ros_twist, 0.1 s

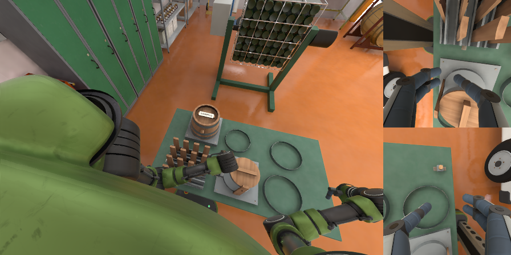R 427 -575 265, -23 -26 -94, -93 -24 30, 59, tips 0 -39 145, 12 37 146, -12 37 146. L 311 -23 236, -22 -7 -97, 95 21 -23, 23, tips 0 21 145, 12 -19 146, -12 -20 146. Base. Camera 91 32 1004, 44 25 -86, 50 -87 0

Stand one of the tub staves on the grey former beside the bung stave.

right_twist: {linear: {x: 0.000, y: 0.000, z: 0.000}, angular: {x: 0.00, y: 0.00, z: 0.00}}
right_gripper: {position: 0.059}
right_thumb: {thumb_x: 0.000, thumb_y: 0.000, thumb_z: 0.000}
right_index: {index_x: 0.000, index_y: 0.000, index_z: 0.000}
right_middle: {middle_x: 0.000, middle_y: 0.000, middle_z: 0.000}
left_twist: {linear: {x: -0.022, y: 0.236, z: -0.081}, angular: {x: 0.03, y: -0.02, z: 0.00}}
left_gripper: {position: 0.024}
left_thumb: {thumb_x: 0.000, thumb_y: 0.000, thumb_z: 0.000}
left_index: {index_x: 0.000, index_y: 0.000, index_z: 0.000}
left_middle: {middle_x: 0.000, middle_y: 0.000, middle_z: 0.000}
cmd_vel: {linear: {x: 0.000, y: 0.000}, angular: {z: 0.00}}
